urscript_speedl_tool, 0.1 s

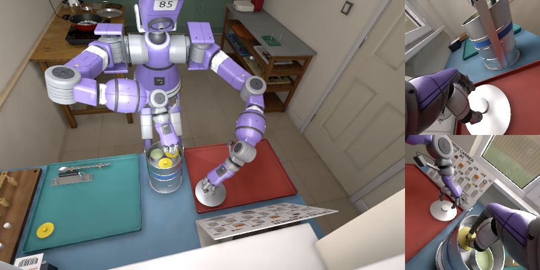R -60 685 539, 1 100 1, 44 0 -90, 3, tips 15 33 124, 16 57 126, 7 45 63, -10 44 56. L 127 807 458, 0 100 0, 86 0 51, 52, tips 15 -14 124, 24 -81 125, 6 -80 125, -10 -40 67. Base. Camera 879, 7 73 68, 99 -10 0

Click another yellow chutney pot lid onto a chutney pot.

speedl(in_tool([0.000, 0.000, 0.000, 0.00, 0.00, 0.00]), a=5) # right
rq_move(237) # right
set_thumb([-0.003, -0.019, 0.002]) # right
set_index([0.000, 0.017, 0.002]) # right
set_middle([0.000, 0.000, 0.000]) # right
set_ring([0.000, 0.000, 0.000]) # right
speedl(in_tool([0.000, 0.000, 0.000, 0.00, 0.00, 0.00]), a=5) # left
rq_move(117) # left
set_thumb([0.000, 0.000, 0.000]) # left
set_index([0.000, 0.000, 0.000]) # left
set_middle([0.000, 0.000, 0.000]) # left
set_ring([0.000, 0.000, 0.000]) # left
set_base([0.000, 0.000, 0.00])
